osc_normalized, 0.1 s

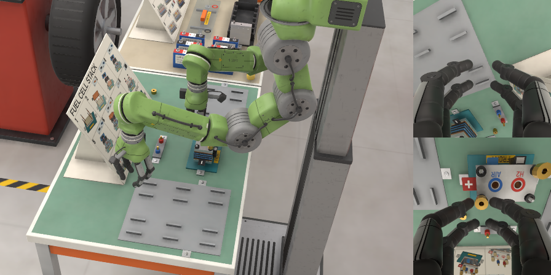R 310 21 94, -1 0 -100, -2 100 0, 22, tips 18 -19 146, 18 19 147, -18 12 144, -18 -12 144. L 445 295 107, 2 1 -100, 91 -42 2, 28, tips 18 22 147, 18 -22 147, -18 -22 147, -18 22 146. Base. Camera 117 1385 1296, 8 -73 -67, -99 -16 5

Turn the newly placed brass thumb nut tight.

[-0.014, 0.021, -0.002, -0.001, 0.000, 0.320, 0.64, 0.000, 0.000, 0.000, 0.000, 0.000, 0.000, 0.000, 0.000, 0.000, 0.000, 0.000, 0.000, 0.000, 0.000, 0.000, 0.000, 0.000, 0.000, 0.56, 0.000, 0.000, 0.000, 0.000, 0.000, 0.000, 0.000, 0.000, 0.000, 0.000, 0.000, 0.000, 0.000, 0.000, 0.000]
